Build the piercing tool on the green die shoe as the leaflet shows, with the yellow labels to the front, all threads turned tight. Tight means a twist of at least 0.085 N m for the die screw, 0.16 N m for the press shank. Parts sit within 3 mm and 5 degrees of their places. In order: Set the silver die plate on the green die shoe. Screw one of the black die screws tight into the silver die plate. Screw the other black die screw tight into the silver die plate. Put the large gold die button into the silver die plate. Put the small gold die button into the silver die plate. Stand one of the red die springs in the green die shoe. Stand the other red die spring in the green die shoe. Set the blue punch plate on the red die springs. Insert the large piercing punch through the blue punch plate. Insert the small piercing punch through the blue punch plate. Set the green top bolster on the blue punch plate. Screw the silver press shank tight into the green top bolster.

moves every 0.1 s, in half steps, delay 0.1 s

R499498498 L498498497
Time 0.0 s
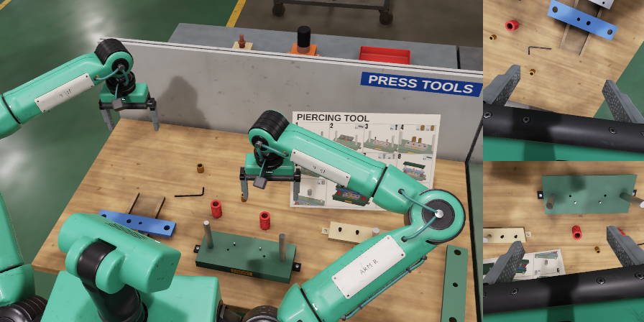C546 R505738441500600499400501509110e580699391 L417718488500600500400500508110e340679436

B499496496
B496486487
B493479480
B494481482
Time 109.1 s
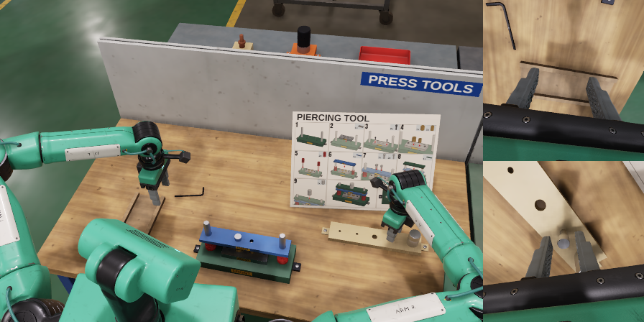C546 R591800452500600500566500575031e603729361 L426772476500600500476500403064e340700445

hold
hold
hold
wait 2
R499476498
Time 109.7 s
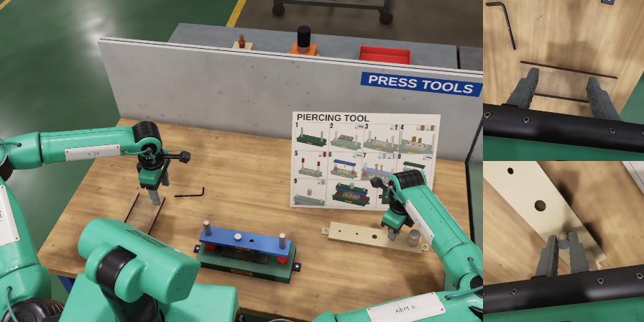C546 R591800452500600499566501575015e603729362 L426772477500600500476500403064e340700445

R496456498500502500500
R478448494500504500500
R455450492500506500500
R430450492500510500500
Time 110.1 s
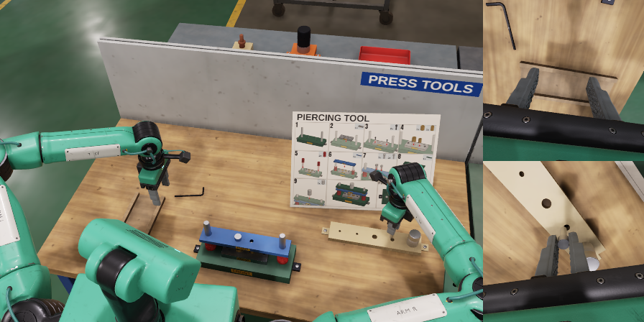C546 R587791452500600500568500573015e603727361 L426772476500600500476500403064e340700445

R409452490500512500500e495478517
R400452489500514500500
R399452488498514501500
R400454487498514501500
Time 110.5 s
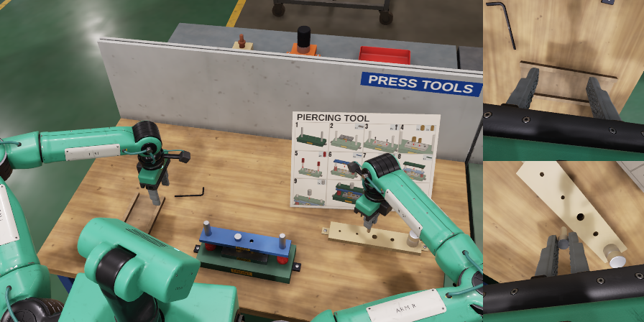C546 R564780450500600500576500565015e602723364 L426772476500600500476500403064e340700445

R402454488498514501500
R402454488501514502500e484466538
R399454488501514502500e479460544
R398454486500514500500e476460550
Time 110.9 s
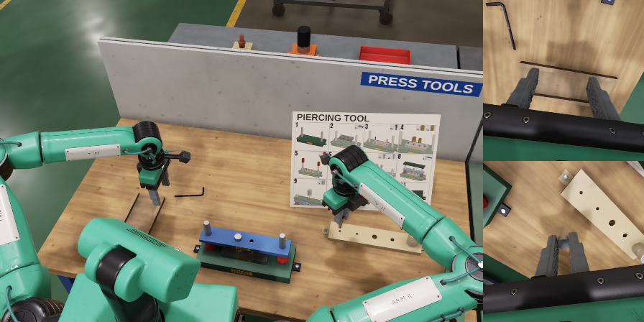C546 R546771448500600500582500557015e599717372 L426772477500600500476500403064e340700445

R398456486500514500500e470462556
R399456488500514500500e468458556
R400458487500514500500e462454558
R398468486500514500500e455458563
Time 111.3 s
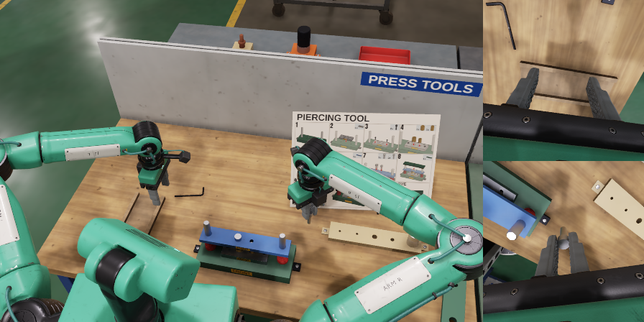C546 R522762445501600500588499547015e592707383 L426772477500600500476500403064e340700445

R395480486500514500500e449458565
R398506486500514500500
R400530487498516501500
R412548488498514501500
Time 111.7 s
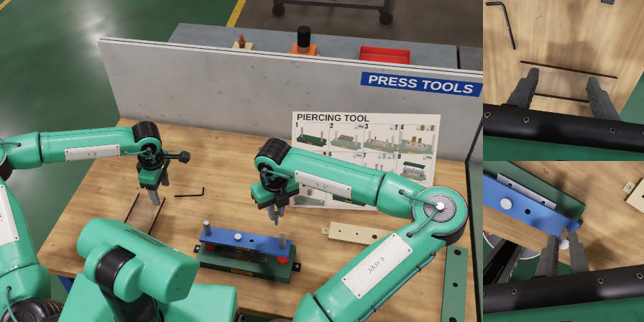C546 R503763443502600499593498538015e581700397 L426772476500600500476500403064e340700445

R423556489501512502500
R448550492501508502500e466504544
R472540494501506502500e480506526
R492520496
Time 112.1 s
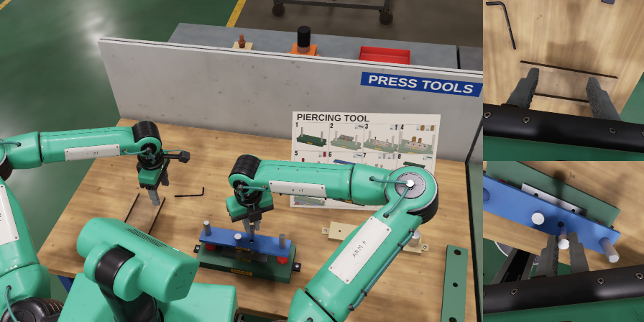C546 R491775442502600500595498531015e574701407 L426772477500600500476500403064e340700445

hold
hold
hold
R499500498
R499504498
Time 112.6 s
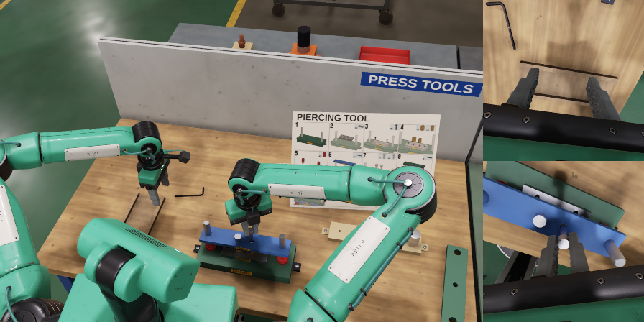C546 R491775442502600500595498531015e574701407 L426772477500600500476500403064e340700445

R499508498
R500508497
R500508497
R500508497
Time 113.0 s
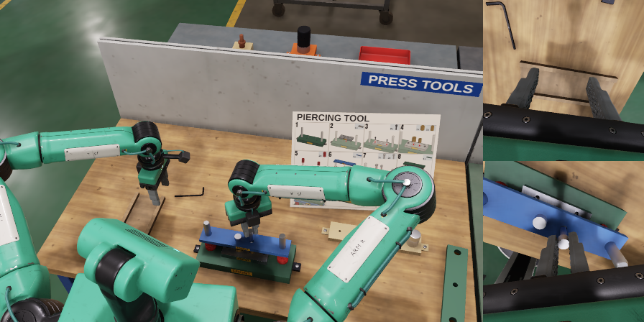C546 R491777442502600500595499531015e574702408 L426772477500600500476500403064e340700445

R499510498
R499510498
R499508498
R500508497
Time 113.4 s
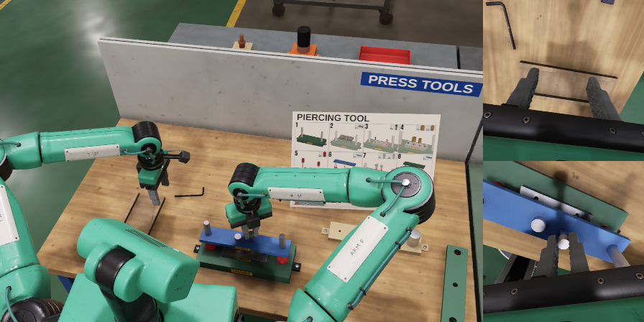C546 R491779442502600500595498531015e573703409 L426772477500600500476500403064e340700445

R500508497
R499508498
R499508498
R499510498
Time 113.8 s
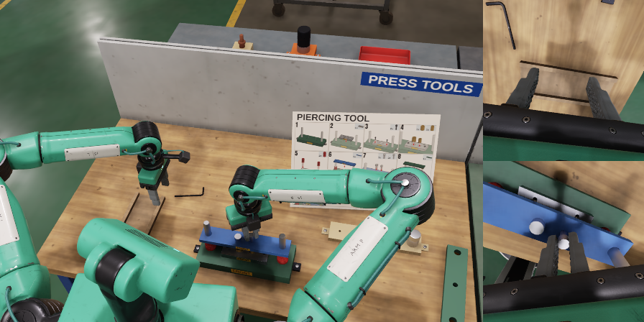C546 R491782442502600500595498531015e573704409 L426772477500600500476500403064e340700445

R499510496
R499508496
R499508498
R499508498
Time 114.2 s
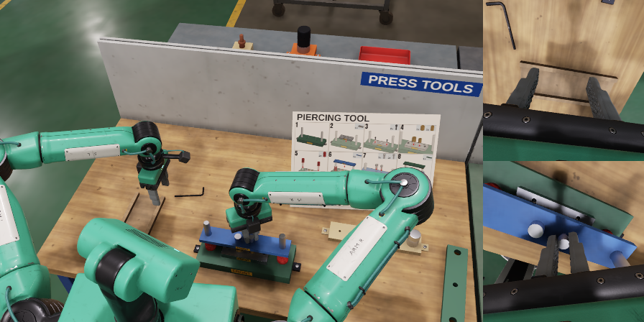C546 R491784442502600500595498531015e573705410 L426772477500600500476500403064e340700445

R499508498
hold
hold
hold
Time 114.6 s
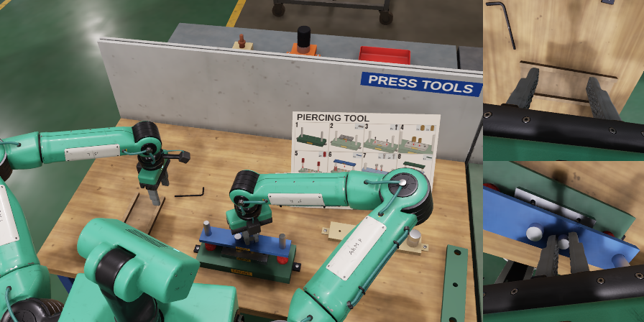C546 R491785442502600500595498531015e573706410 L426772476500600500476500403064e340700445

R499500498
R499502498
R499504498
R499498498
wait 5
R499498498500500500510
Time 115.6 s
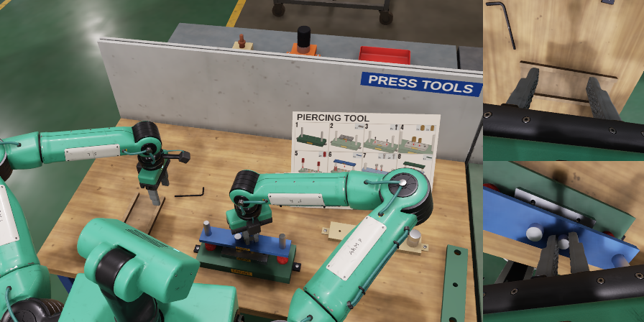C546 R491785442502600500595498531015e573706410 L426772477500600500476500403064e340700445

hold
hold
hold
R500496497
R502480496
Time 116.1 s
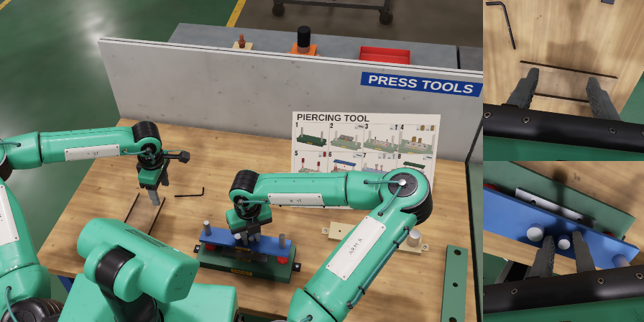C546 R491785442502600500595498531025e573706410 L426772477500600500476500403064e340700445

R506460495
R529442492500504500500
R556432487501510502500
R570430483500514500500
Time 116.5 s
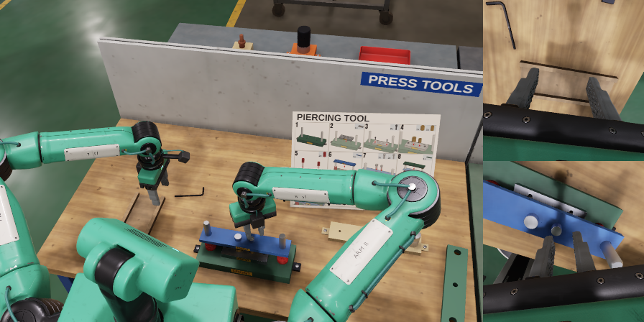C546 R499772440501600500596499526025e579703402 L426772477500600500476500403064e340700445

R576428483500514500503e548490425
R579434484500514500500e545494421
R585442482499514498508
R594460480499516498500
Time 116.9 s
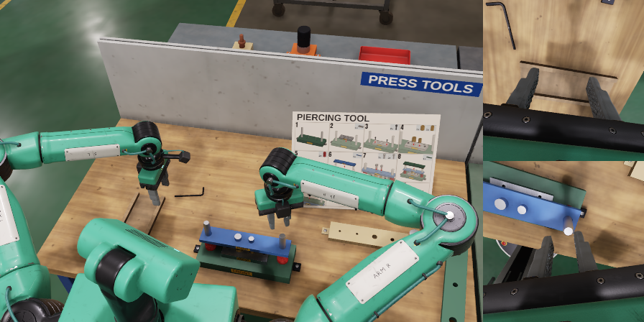C546 R517759436501600500599499516035e590703384 L426772476500600500476500403064e340700445

R600482478500516500511
R602506478500514500500
R602520478499514498511
R600526478499514498500e531552422
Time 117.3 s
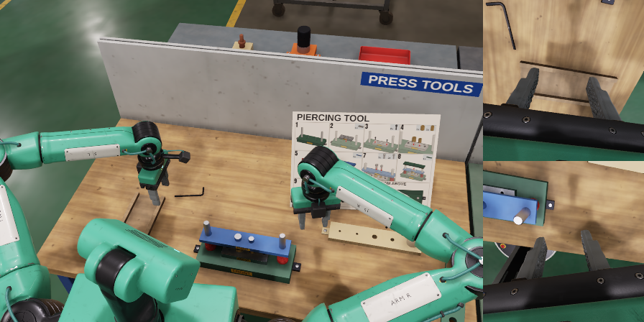C546 R536760432500600500600500507057e600714366 L426772476500600500476500403064e340700445

R598528476500514500509e525552419
R598530476500514500500
R600530478499514498505
R600530478499512498500
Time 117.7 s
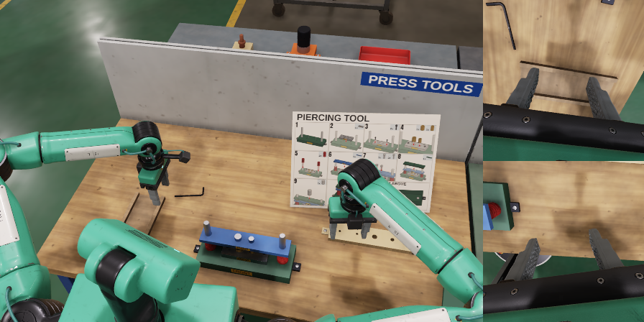C546 R557767427499600499600501496071e604726348 L426772476500600500476500403064e340700445

R597530477502512499500
R598530476500514497500
R598530476500514497500
R597530477500514497500
